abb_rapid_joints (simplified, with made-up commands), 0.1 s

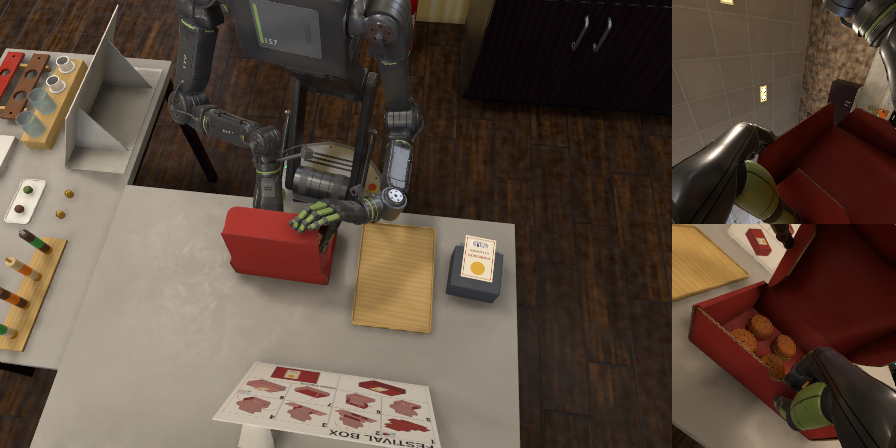R joints 31 14 -66 108 4 -83 55, 402 41 827, 2 3 -100, 96 26 3, 0, tips 16 44 122, 19 56 125, 4 54 123, -12 53 121, -27 54 109. L joints 1 12 9 100 119 -51 -118, 502 169 990, 84 -48 -23, 4 48 -87, 93, tips 10 7 124, 21 -101 126, 4 -101 125, -12 -98 122, -28 -99 105. Torso joints 459. Base. Camera 917 401 2011, -41 -16 -90, -29 96 -4
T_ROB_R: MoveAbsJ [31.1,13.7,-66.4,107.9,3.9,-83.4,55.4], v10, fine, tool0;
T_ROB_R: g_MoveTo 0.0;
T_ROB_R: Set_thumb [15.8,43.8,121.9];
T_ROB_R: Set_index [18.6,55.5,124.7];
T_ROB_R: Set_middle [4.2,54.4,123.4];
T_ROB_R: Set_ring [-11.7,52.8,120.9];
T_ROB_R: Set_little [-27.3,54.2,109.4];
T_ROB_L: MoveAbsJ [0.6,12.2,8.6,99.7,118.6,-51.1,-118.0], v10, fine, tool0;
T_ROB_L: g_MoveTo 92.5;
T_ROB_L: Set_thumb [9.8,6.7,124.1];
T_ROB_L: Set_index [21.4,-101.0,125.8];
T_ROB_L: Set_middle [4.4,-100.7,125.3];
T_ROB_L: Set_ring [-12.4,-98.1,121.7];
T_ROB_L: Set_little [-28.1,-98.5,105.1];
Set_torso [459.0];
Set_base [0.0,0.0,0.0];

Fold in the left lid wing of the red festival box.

T_ROB_R: MoveAbsJ [30.4,13.9,-66.9,106.3,3.9,-82.6,55.6], v100, fine, tool0;
T_ROB_R: Set_thumb [19.8,72.5,106.3];
T_ROB_R: Set_index [19.6,37.5,116.8];
T_ROB_R: Set_middle [4.7,48.2,120.9];
T_ROB_R: Set_ring [-11.4,49.9,120.0];
T_ROB_R: Set_little [-27.4,54.5,109.4];
T_ROB_L: MoveAbsJ [-2.6,12.4,12.1,102.0,122.6,-50.7,-118.3], v200, fine, tool0;
T_ROB_L: g_MoveTo 73.2;
T_ROB_L: Set_thumb [14.8,-7.3,127.1];
T_ROB_L: Set_index [20.3,-96.6,126.6];
T_ROB_L: Set_middle [4.4,-97.4,125.3];
T_ROB_L: Set_ring [-12.5,-97.0,121.7];
T_ROB_L: Set_little [-28.1,-97.8,106.1];
Set_torso [458.0];
Set_base [0.0,0.1,0.0];
